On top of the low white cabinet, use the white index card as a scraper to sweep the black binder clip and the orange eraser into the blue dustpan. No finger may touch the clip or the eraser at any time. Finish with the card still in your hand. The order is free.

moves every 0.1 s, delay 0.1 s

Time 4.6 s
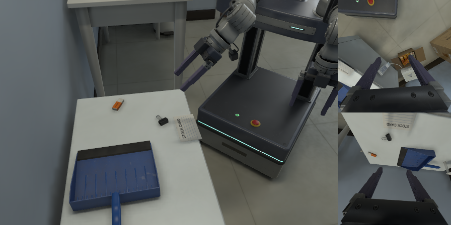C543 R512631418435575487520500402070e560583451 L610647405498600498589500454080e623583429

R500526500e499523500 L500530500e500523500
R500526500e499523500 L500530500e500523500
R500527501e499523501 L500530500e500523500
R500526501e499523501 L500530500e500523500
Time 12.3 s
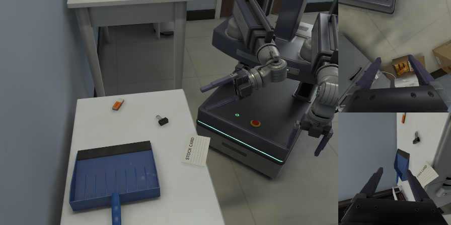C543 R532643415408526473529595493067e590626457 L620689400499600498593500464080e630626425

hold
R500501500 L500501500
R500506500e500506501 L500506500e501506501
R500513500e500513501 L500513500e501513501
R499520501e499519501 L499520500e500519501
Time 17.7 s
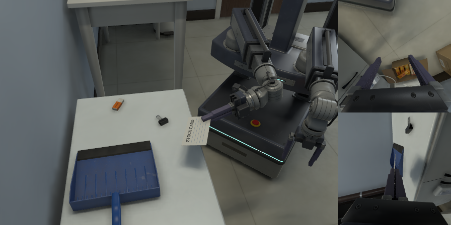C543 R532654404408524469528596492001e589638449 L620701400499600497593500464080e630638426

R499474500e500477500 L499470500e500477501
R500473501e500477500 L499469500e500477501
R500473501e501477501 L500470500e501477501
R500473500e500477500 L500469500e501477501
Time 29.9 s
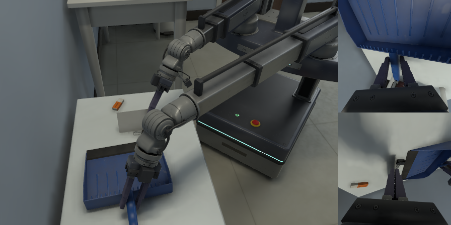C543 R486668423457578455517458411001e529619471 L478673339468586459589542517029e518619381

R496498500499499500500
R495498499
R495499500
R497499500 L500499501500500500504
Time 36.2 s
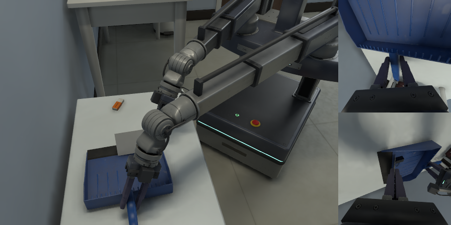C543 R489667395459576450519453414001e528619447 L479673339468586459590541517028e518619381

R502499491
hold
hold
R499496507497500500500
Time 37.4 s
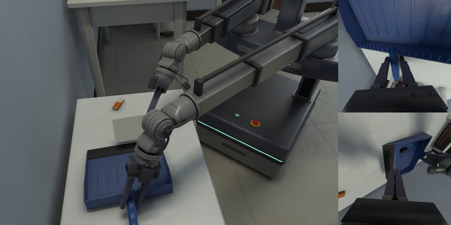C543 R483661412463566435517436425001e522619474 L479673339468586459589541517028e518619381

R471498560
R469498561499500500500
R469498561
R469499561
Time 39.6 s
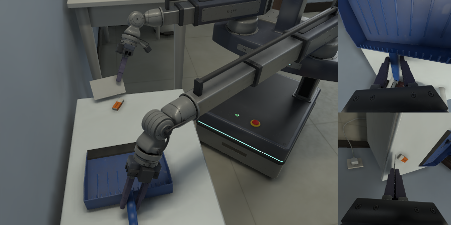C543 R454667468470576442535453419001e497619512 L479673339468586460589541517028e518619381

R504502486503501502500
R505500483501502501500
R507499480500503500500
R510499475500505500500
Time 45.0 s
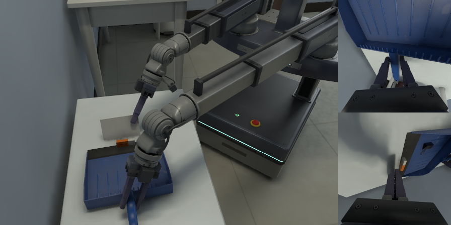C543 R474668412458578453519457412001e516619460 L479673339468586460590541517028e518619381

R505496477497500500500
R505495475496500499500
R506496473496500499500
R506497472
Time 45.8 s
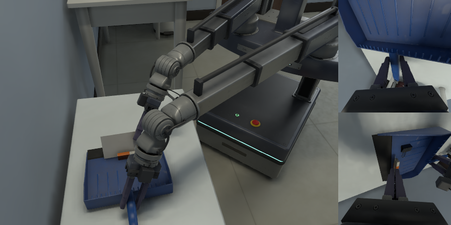C543 R479667391458576450519454413001e519619443 L479673339468586459590541517028e518619381

R503499487
hold
hold
hold
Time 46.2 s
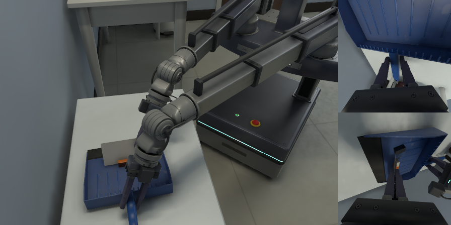C543 R479667388459576450519454413001e519619440 L479673339468586459590541517028e518619381

R498496508496500499500
R495492516492500498500
R493485525486499497500
R492479530482499497500 L499498500
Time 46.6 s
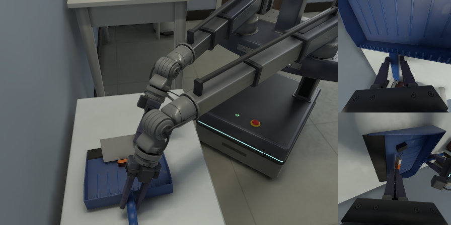C543 R477664393461572443518445419001e517619449 L479673339468586459590541517028e518619381

R490477539482500497500 L495498500
R489479544485500497500 L491498499
R488484548489500498500 L487498498
R488488547492500499500 L486498497
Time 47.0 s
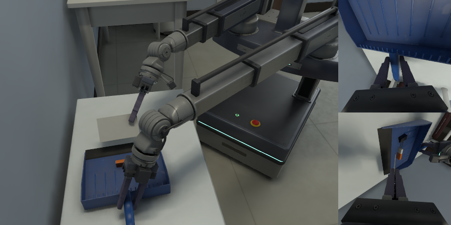C543 R473657410464560428515428433001e513619473 L475673339468586459589542517028e515619380

R490492538 L486498498
R493495526497500500500 L487498498
R496497514 L489498498
L492498499500500501527
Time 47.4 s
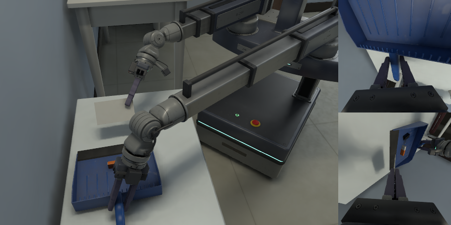C543 R469655422465556425514424436001e511619485 L470673338468585459589542517028e509619379

hold
R501499500 L499498500
hold
hold
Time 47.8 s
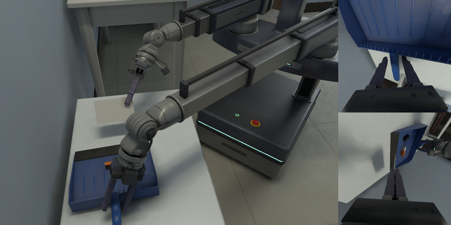C543 R469655423465556425514424436001e511619485 L469673338467585459589542517050e508619379

hold
hold
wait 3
L501498500499499500500
L502495501495497499500
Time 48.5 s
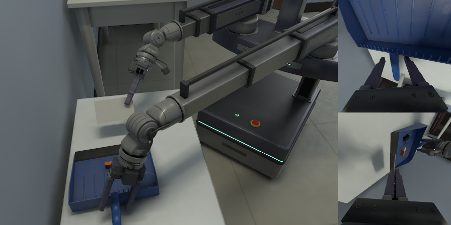C543 R469655422464556425514425436001e511619485 L469673337468585458589542517055e509619379

L504490502489495498500
L508482504483492497500
L512474506478490496500
L513467510475489496500
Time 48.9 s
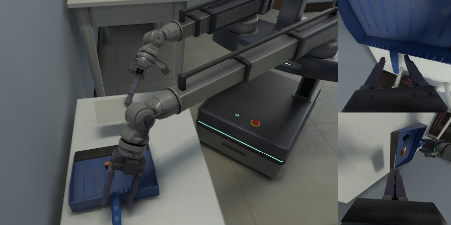C543 R469655422464556425514425436001e511619485 L472667339476575439589542517055e507619392

L513464512476489496500
L511469511481491497500
L508477508487494498500
L505487503493497499500
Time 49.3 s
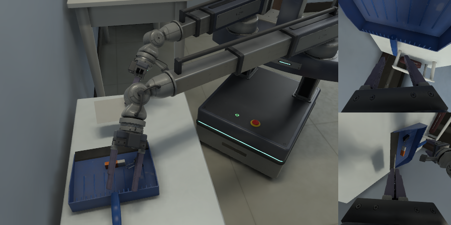C543 R469655422464556425515424436001e511619485 L476655343489557419589542517055e505619407

hold
hold
hold
hold
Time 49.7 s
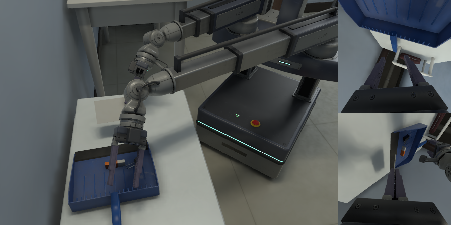C543 R469655422464556425514424436001e511619485 L476654344490555417589542517055e504619408

hold
hold
hold
hold
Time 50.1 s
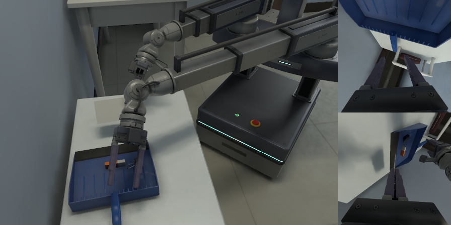C543 R469655422464556425514424436001e511619485 L476654344490555417589542517055e504619408

hold
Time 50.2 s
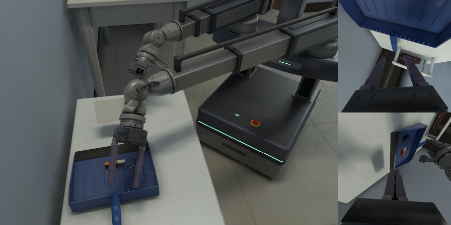C543 R469655422464556425514424436001e511619485 L476654344490555417589542517055e504619408

hold
hold
hold
hold
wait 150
done
